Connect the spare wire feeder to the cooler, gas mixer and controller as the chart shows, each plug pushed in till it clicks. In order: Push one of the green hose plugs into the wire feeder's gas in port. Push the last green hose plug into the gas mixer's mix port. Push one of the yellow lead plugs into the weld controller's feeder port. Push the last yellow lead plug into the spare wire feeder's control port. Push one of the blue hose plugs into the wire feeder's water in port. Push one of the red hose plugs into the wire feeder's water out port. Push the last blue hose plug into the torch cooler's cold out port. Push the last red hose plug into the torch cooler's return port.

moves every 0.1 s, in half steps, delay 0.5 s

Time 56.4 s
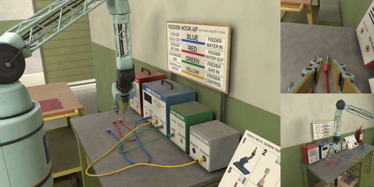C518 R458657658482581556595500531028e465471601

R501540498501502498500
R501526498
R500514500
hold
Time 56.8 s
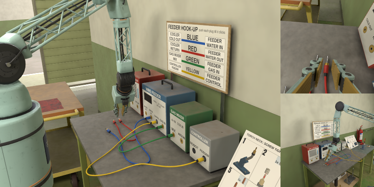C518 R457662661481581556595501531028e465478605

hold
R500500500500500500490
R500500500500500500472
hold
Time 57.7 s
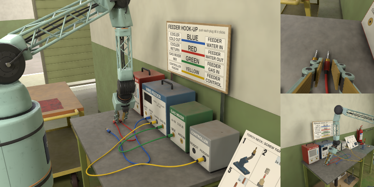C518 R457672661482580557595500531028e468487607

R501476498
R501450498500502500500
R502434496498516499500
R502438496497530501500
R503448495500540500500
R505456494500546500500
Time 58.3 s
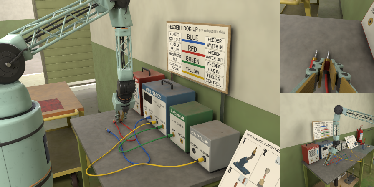C518 R457672661482580557595500531016e467487607

R509464491499548497500
R514466489498550499500
R519472485499550497500
R524478483499550497500
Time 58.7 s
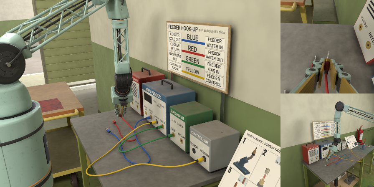C518 R458661661488581558598500520016e463475605

R527486482497550496500
R529490481496550498500
R529498481497552496500
R529504481497552496500
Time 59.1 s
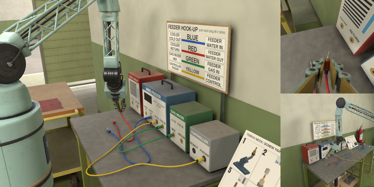C518 R460652659506580559599501487016e453466608

R529510481495552496500
R530514484495552496500
R529520490497550496500
R529526496497550496500
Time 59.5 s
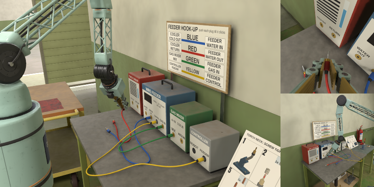C518 R465649655525581554589502455016e444462611

R530532502496546498500
R530536508496538498500
R529534510498522499500
R524528510
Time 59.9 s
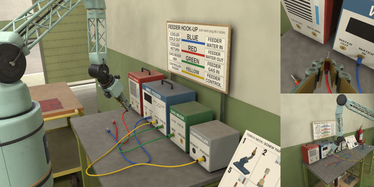C518 R472650651542581541568502427016e436463616

R515516505501502498500
hold
hold
hold
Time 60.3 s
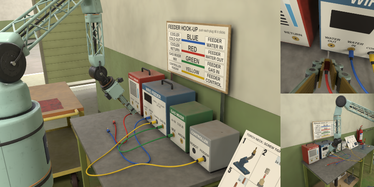C518 R478656651552581526543501410016e430469622

R511500505
R520498510500502500500
R525500512
R523498511
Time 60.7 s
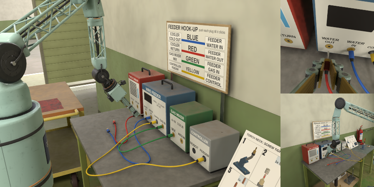C518 R481660653554581523539500408016e432474624

R524498510
R526500511
R525500512
R525500512501500498500
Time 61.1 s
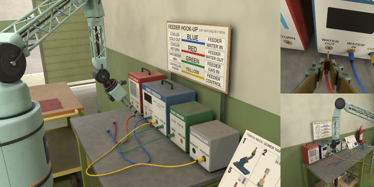C518 R483660653554581523539500408016e433474623

R525500512
R527500513
R523500511
R513500506
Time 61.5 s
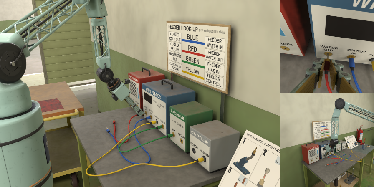C518 R488660656554581522538500408016e436474622

R505500503
R500500500
hold
R500500500
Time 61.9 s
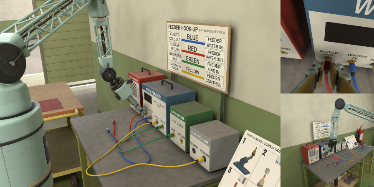C518 R492660657554582522538500408016e438474621

hold
hold
R500500500501502498515
R500500500501502498512
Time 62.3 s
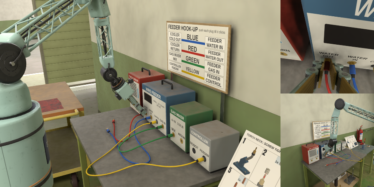C518 R493660657554581523539500408016e438474621

R500500500500500500500
hold
R491488496
R476470490
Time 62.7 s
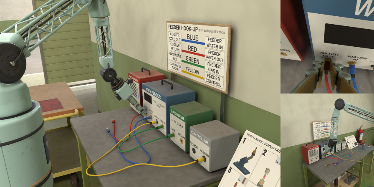C518 R492660657554581523539500408016e438475621

R459452480500494500500
R444444468500484500500
R441454462500470500500
R445472462500458500500
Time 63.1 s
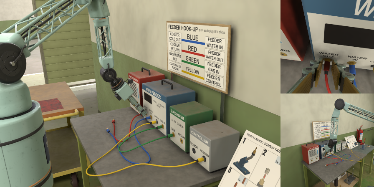C518 R493660657554581523538500408028e438475621

R451492463497450501500
R454500462499448502500
R452502461501448503500
R454506462500448504500
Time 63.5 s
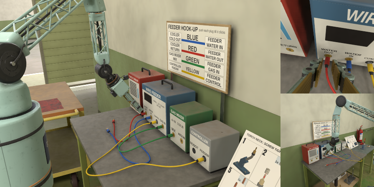C518 R485651654553581526543500410028e433466619

R455506465500446504500
R453504464500446504500
R454504462502446505500
R454506462502446505500
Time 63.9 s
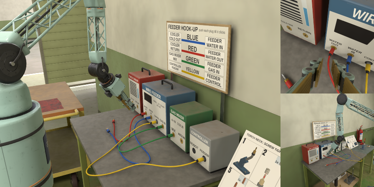C518 R474647646544580540570498428028e438461613

R456506463502446505500
R455506465500444504500
R457508465500444504500
R457510465500446504500
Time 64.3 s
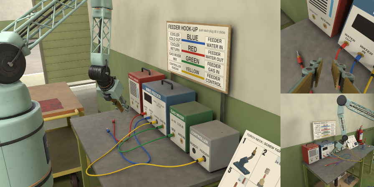C518 R464648638527581552590498457028e450462607

R457516470500450504500
R457526474500454504500
R463534484500466504500
R477538493500482504500
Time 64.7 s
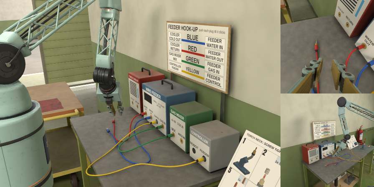C518 R454648631506581558600498492028e463463598

R488530501498492504500
hold
hold
hold
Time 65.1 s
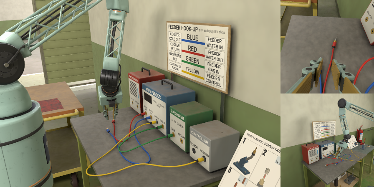C518 R445651625486582556596498527028e471466592

hold
R497518512502500501500
R492536521504498502500
R493552519
